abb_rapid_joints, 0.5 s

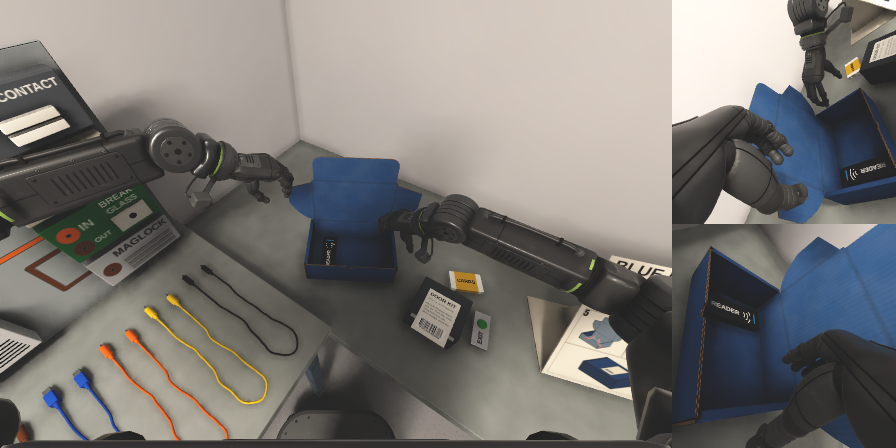R joints 51 51 -68 109 51 -50 8, 521 -150 139, 14 -9 -99, 67 74 3, 78, tips 13 -6 105, 17 85 106, 3 85 106, -11 85 102, -23 83 89. L joints 90 57 -92 109 101 -41 -27, 521 125 293, 20 -13 -97, -32 93 -19, 29, tips 12 -18 104, 18 -60 105, 3 -60 105, -11 -61 102, -23 -63 92. Torso joints 801. Base. Head 0 50. Camera 131 0 667, 64 0 -77, 0 -100 0
T_ROB_R: MoveAbsJ [51.0,51.2,-68.3,108.6,50.5,-50.4,7.5], vmax, fine, tool0;
T_ROB_R: g_MoveTo 78.2;
T_ROB_R: Set_thumb [12.5,-5.9,104.6];
T_ROB_R: Set_index [17.2,85.0,105.6];
T_ROB_R: Set_middle [2.9,84.7,105.7];
T_ROB_R: Set_ring [-10.8,84.5,102.1];
T_ROB_R: Set_little [-23.1,82.5,88.6];
T_ROB_L: MoveAbsJ [89.7,57.2,-91.7,109.1,100.8,-40.8,-26.9], vmax, fine, tool0;
T_ROB_L: g_MoveTo 29.2;
T_ROB_L: Set_thumb [12.4,-18.3,104.4];
T_ROB_L: Set_index [17.8,-60.2,105.3];
T_ROB_L: Set_middle [3.1,-60.1,105.2];
T_ROB_L: Set_ring [-10.6,-61.0,102.4];
T_ROB_L: Set_little [-23.3,-62.6,91.9];
Set_torso [801.2];
Set_base [0.0,0.0,0.0];
Set_head [0.0,49.9];

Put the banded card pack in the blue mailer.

T_ROB_R: MoveAbsJ [43.8,62.0,-64.3,115.6,36.3,-55.3,33.3], vmax, fine, tool0;
T_ROB_R: g_MoveTo 78.6;
T_ROB_R: Set_thumb [12.6,-6.5,104.5];
T_ROB_R: Set_index [17.1,85.0,105.7];
T_ROB_R: Set_middle [3.0,84.9,105.7];
T_ROB_R: Set_ring [-10.8,84.7,102.1];
T_ROB_R: Set_little [-23.8,84.7,87.0];
T_ROB_L: MoveAbsJ [89.9,57.2,-91.7,109.0,100.9,-41.0,-26.8], vmax, fine, tool0;
T_ROB_L: g_MoveTo 29.3;
T_ROB_L: Set_thumb [12.6,-18.1,104.3];
T_ROB_L: Set_index [17.7,-60.7,105.3];
T_ROB_L: Set_middle [3.1,-60.0,105.2];
T_ROB_L: Set_ring [-10.6,-60.9,102.5];
T_ROB_L: Set_little [-23.2,-62.9,91.9];
Set_torso [799.4];
Set_base [0.0,0.1,0.0];
